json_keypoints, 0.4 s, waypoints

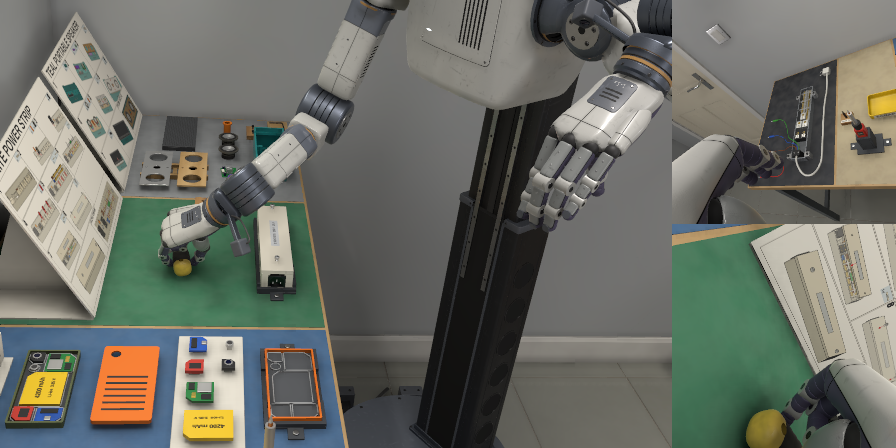R 498 -242 21, -18 -38 -91, 90 -44 0, 16, tips 15 25 124, 15 68 125, 6 44 67, -10 41 59, -21 40 54. L 428 455 466, 0 0 -100, -100 0 0, 96, tips 15 12 123, 21 -106 124, 4 -106 125, -13 -107 122, -28 -104 102. Base. Camera 1131 881 846, -58 -65 -49, -78 62 10
{"right": {"points": [519.3, -196.4, 129.5, 481.4, -234.2, 20.7, 513.8, -249.9, 20.8], "thumb": [14.9, 25.0, 124.4], "index": [15.5, 68.5, 125.4], "middle": [6.3, 43.6, 66.9], "ring": [-10.2, 41.2, 59.3], "little": [-21.5, 40.2, 53.9]}, "left": {"points": [428.3, 455.0, 586.1, 370.3, 455.1, 466.1, 486.3, 455.0, 466.1], "thumb": [15.0, 12.0, 123.1], "index": [21.1, -105.6, 124.2], "middle": [4.0, -106.2, 125.3], "ring": [-12.6, -106.9, 121.5], "little": [-28.2, -104.4, 102.2]}, "base": [0.0, 0.0, 0.000]}

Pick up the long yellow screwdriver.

{"right": {"points": [512.2, -212.7, 172.1, 483.7, -246.7, 60.1, 502.9, -256.0, 60.1], "thumb": [15.1, 30.6, 123.5], "index": [15.3, 63.7, 124.5], "middle": [6.3, 43.6, 66.8], "ring": [-10.6, 41.5, 58.6], "little": [-21.1, 40.4, 53.7]}, "left": {"points": [428.4, 455.0, 586.1, 370.4, 455.0, 466.1, 486.4, 454.9, 466.1]}, "base": [0.0, 0.1, 0.000]}
